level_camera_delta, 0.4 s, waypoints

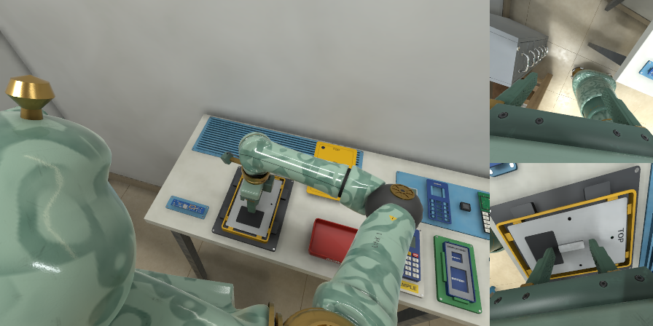R 19 711 390, 0 100 -1, 31 1 95, 58. L -440 619 390, 0 100 0, 99 0 -14, 110. Base. Camera 751, -1 81 59, 100 1 0

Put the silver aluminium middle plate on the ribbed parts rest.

R500509500500500500500 L500500500 B500500500
